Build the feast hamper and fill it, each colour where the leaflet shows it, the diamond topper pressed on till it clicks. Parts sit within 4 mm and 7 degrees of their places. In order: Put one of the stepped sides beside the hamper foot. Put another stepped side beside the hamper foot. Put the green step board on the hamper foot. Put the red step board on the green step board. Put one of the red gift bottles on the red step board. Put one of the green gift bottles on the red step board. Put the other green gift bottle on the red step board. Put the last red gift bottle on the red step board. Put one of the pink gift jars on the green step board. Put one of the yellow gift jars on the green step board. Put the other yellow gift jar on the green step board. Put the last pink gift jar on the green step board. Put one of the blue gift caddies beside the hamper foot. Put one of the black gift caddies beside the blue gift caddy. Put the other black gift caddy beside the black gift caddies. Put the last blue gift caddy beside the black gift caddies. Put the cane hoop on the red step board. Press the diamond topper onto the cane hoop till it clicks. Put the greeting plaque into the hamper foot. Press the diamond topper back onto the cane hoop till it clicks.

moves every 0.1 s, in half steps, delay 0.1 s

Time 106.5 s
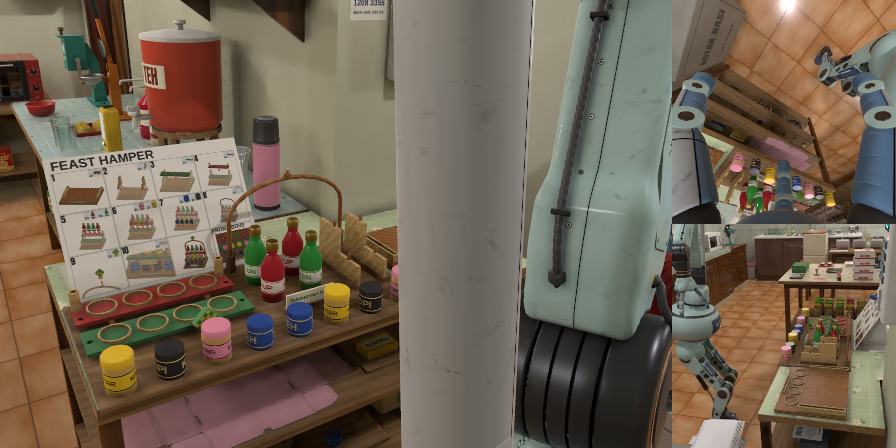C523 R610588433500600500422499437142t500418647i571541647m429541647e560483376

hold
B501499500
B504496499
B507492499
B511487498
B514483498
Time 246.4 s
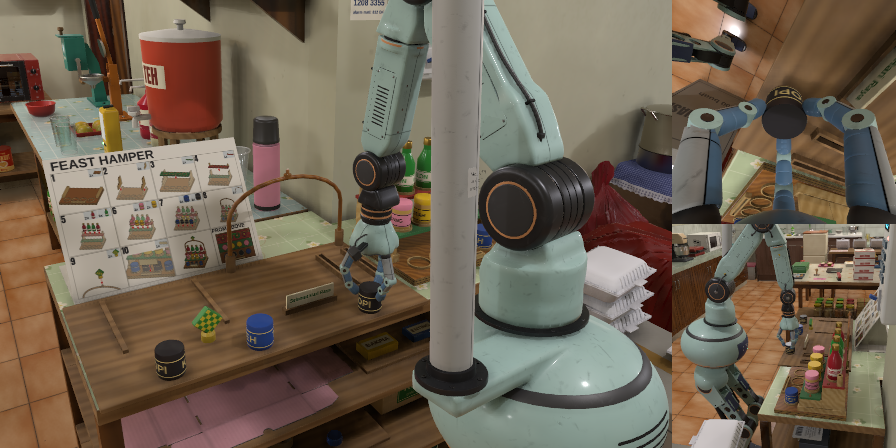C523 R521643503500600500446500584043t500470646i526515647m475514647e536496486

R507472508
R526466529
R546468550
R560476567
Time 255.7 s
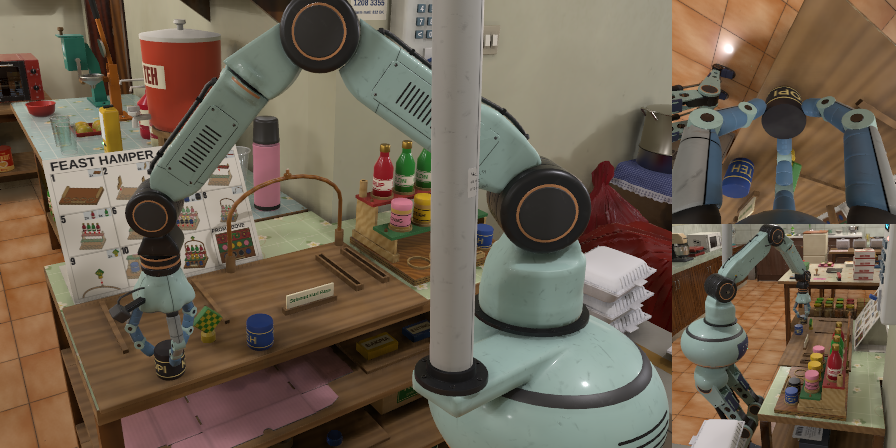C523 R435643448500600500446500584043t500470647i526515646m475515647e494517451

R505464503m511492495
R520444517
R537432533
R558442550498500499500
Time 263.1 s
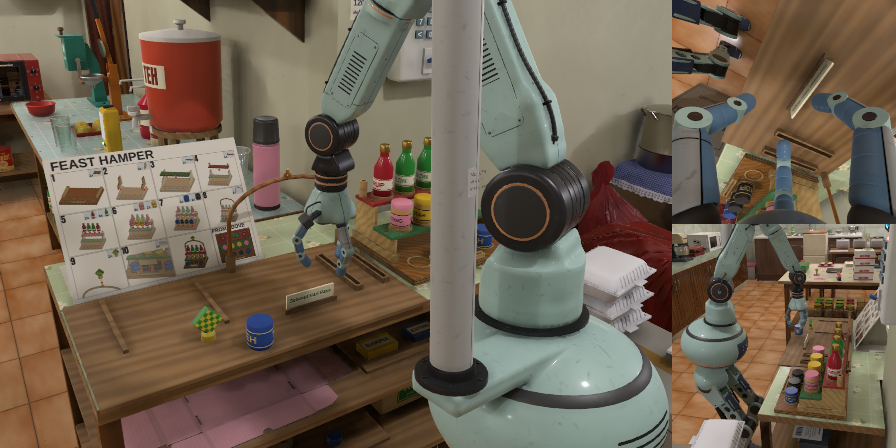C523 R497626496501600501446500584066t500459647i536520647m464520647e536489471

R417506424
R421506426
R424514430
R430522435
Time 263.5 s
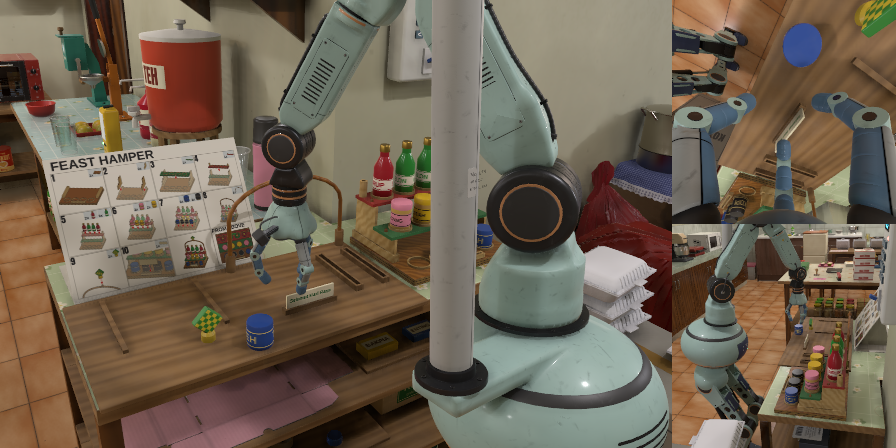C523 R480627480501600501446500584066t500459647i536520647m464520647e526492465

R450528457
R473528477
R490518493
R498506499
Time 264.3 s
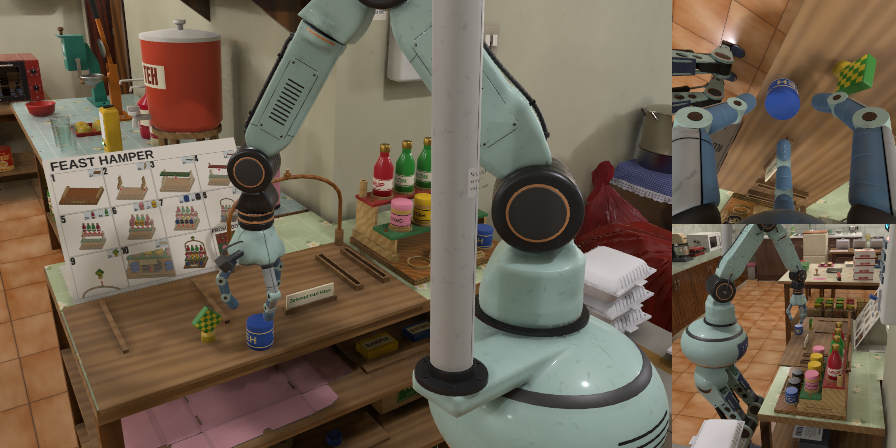C523 R469633470500600500446500584066t500459647i536520647m464520647e516498463

R504534502t500506500i496498500m505497500
R502536501t500506500i496498500m505497500
R503532499t500506500i496498500m505497500
R500524500t500506500i496498500m505497500
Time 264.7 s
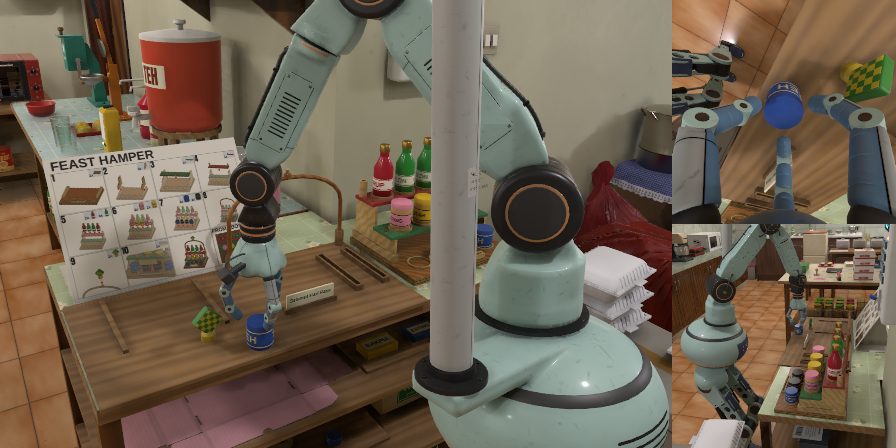C523 R469640470500600500446500584054t500466647i531518647m470517647e512501464

R500514500t500506500i496498500m506497500
Rt500506500i496497500m506497500
Rt500502499i499499500m503499499
R500502500t500505498i494497498m506496497
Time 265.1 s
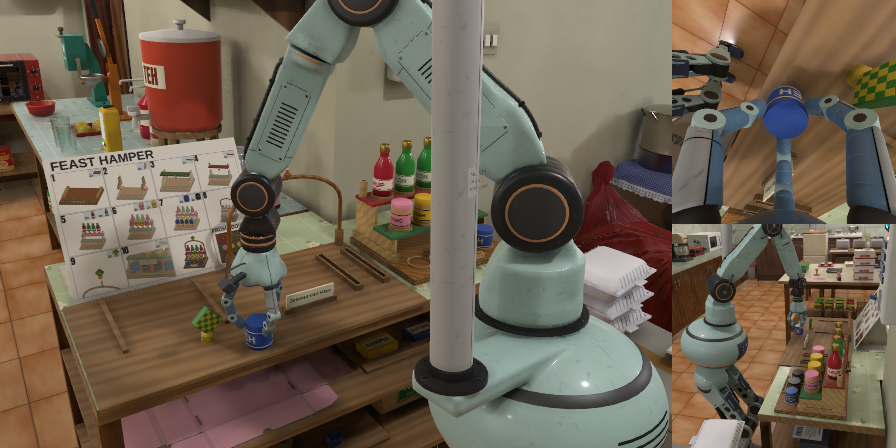C523 R469643470500600500446500584044t500472648i528516647m474515648e510503465

Rt500508496i490494496m511493495
Rt500510497i488493496m512492495
R500498500t500509497m512493495
R504484502
R510470507
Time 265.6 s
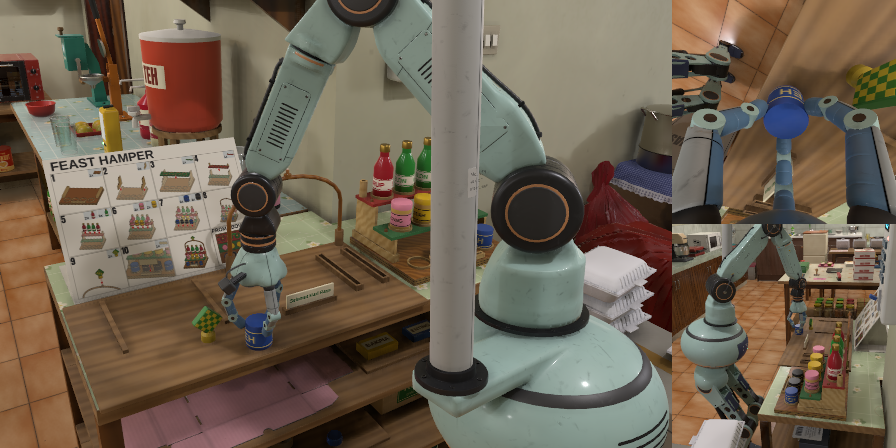C523 R469643470500600500446500584042t500472647i527516646m475514647e510503465

R531466527
R556470549
R574478562
R582488569
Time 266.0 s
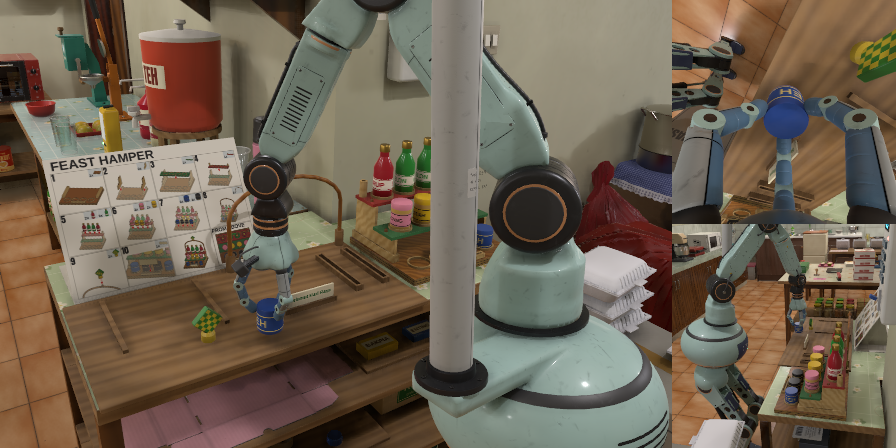C523 R476636476500600500446500584042t500472647i527516646m475514647e518498466

R583494571
R583496571
R583494570
R583494570
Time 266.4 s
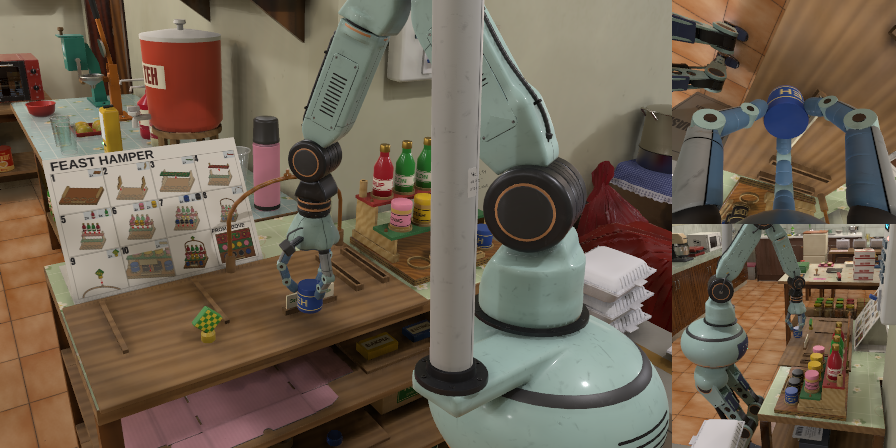C523 R494634491499600499446500584042t500472647i527516646m475514646e528494473

R583494570
R584494572
R583494571
R583494571
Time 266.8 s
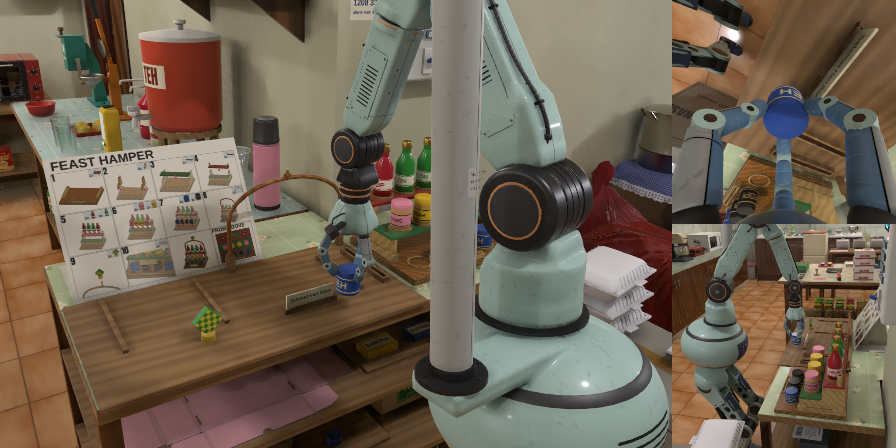C523 R512633506499600499446500584042t500472647i527516646m475514646e538492479

R583496571
R583496570
R583496570
R584494572
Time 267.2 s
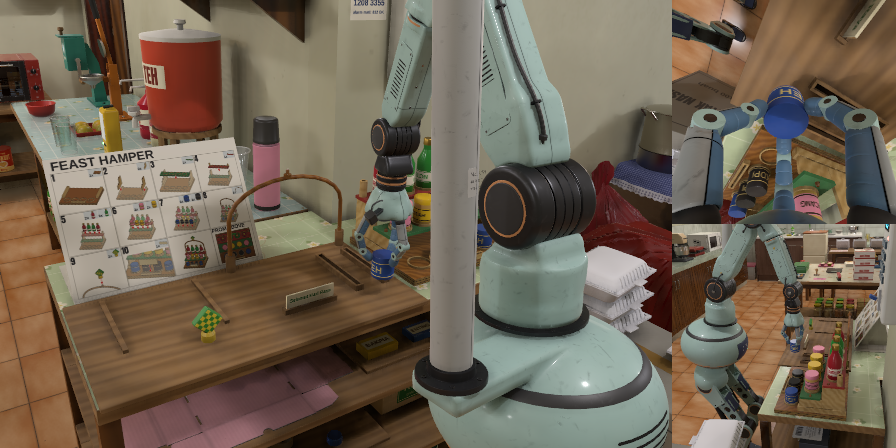C523 R530632520499600499446500584042t500472647i527516646m475514646e547492485

R583496574502500496500
R577500578
R560510580
R540518581
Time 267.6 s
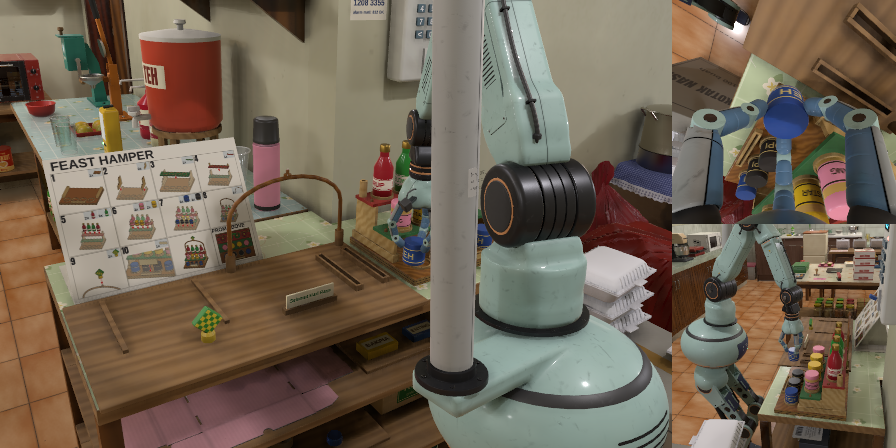C523 R548631536499600500446500584042t500472647i527516646m475514646e555494492

R515522564
R498520539
R493510519
hold
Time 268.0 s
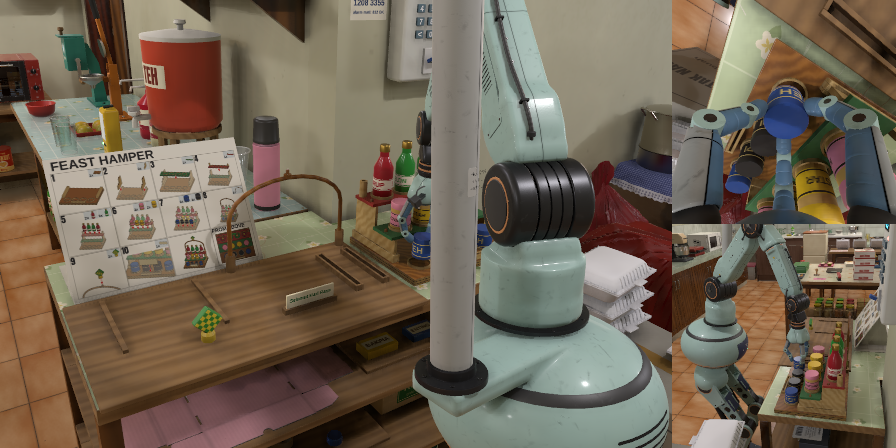C523 R553635549500600499446501584042t500472647i527516646m475514646e557500501

hold
hold
R498512499t500508497i490494496m509494496
R498522499t500507498i492495497m508495497
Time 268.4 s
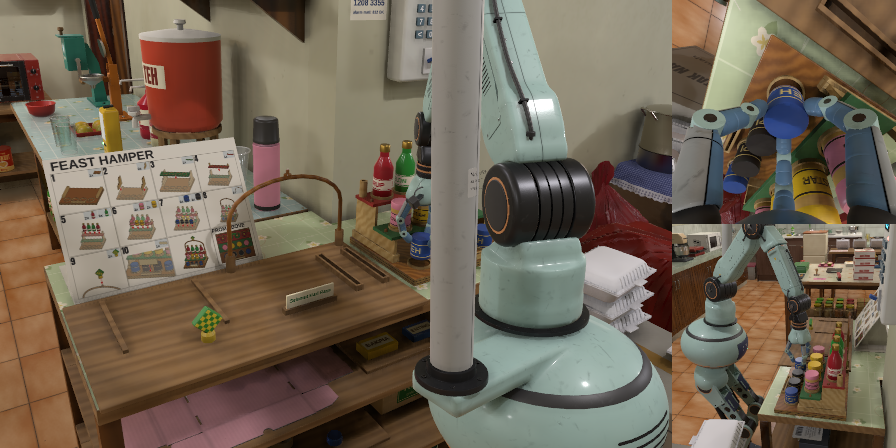C523 R552636550500600500446500584042t500472647i527516646m475514646e557501502

R500524500t500506498i493495498m507496498
R500518500t500505498i494496498m506496498
R500514500i495496498m505496498
R500510500m505497498
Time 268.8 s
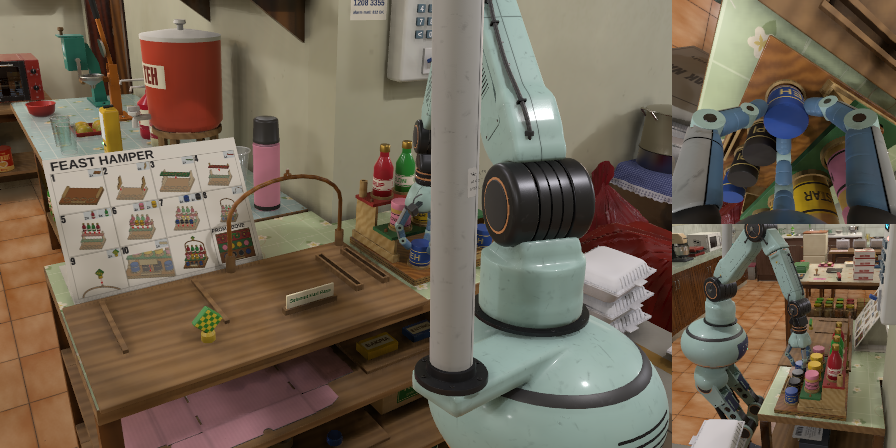C523 R552640550500600500446500584043t500472647i527516646m475514647e556504505

Rt500504499
Ri496497499m505497499
Rm504497499
hold
Rt500503499i497498499m503498499
Rt500501500i499499500m501499500
Rt500499500i501501500m499501500
Rt500497500i503502500m497502500
R500498500t500495500i504502500m496503500
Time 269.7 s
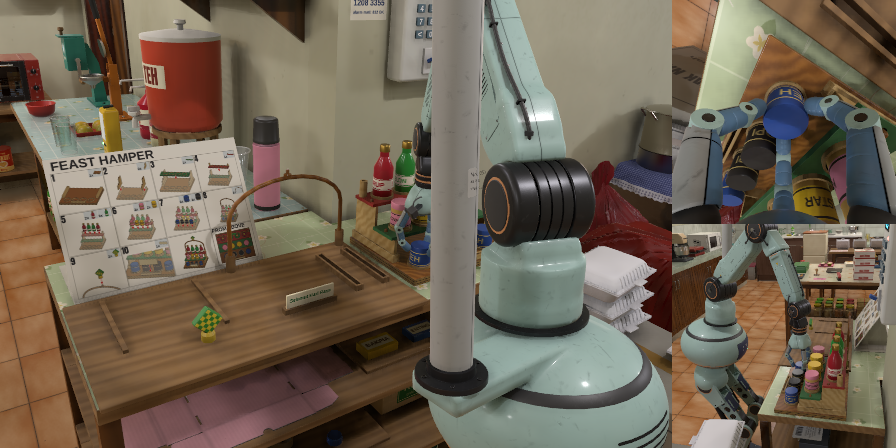C523 R552641550500600500446500584046t500470647i529516646m474515647e556504505

R500484500t500488500i509505500m491506500
R500466500t500490500i505503500
R500444500t500494500
R500430500m498501500
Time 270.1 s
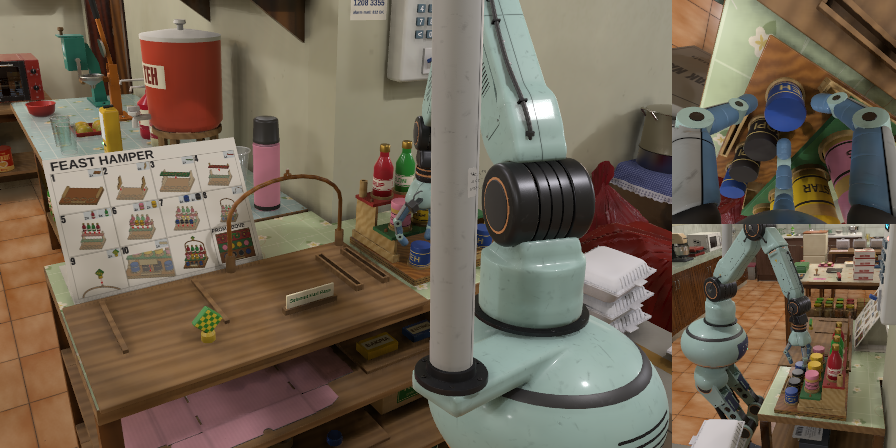C523 R552636550500600500446500584064t500459647i535520646m466520647e556502503

R501438498
R500456500
R499478502
hold
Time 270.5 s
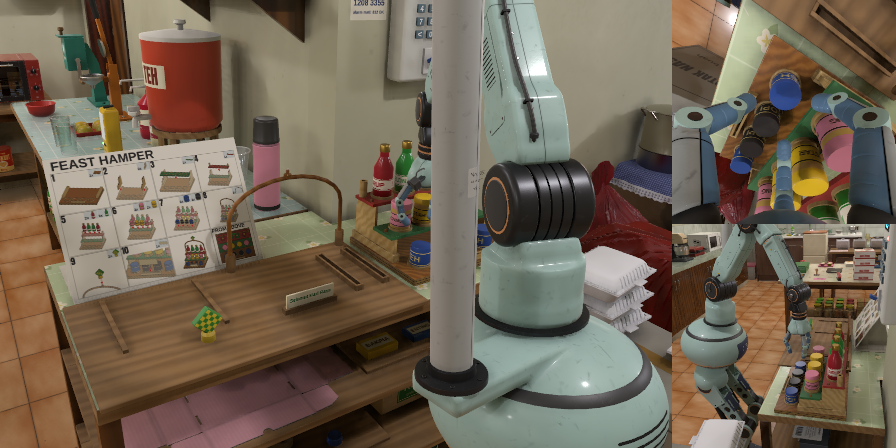C523 R552625550500600500446500584065t500459647i535520646m465520647e558495495

R500500500
hold
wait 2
B500498500
B500493500
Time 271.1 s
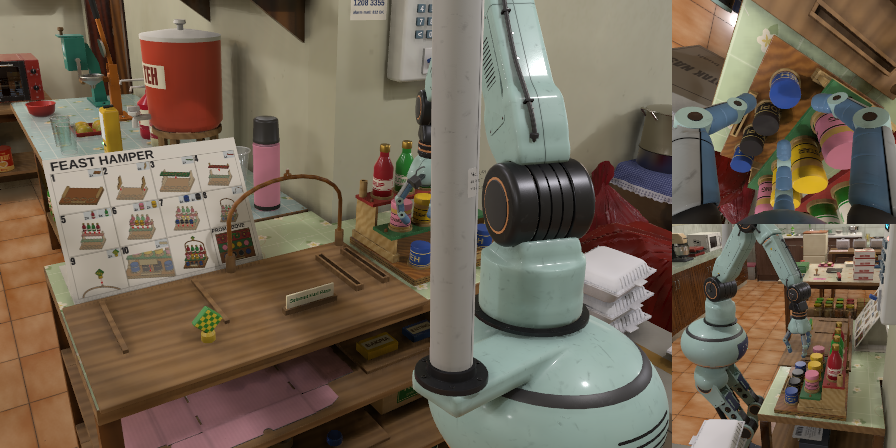C523 R552624550500600500446500584065t500459647i535520646m465520647e558495495

B500487500
B500481501
B499475501
B499470501
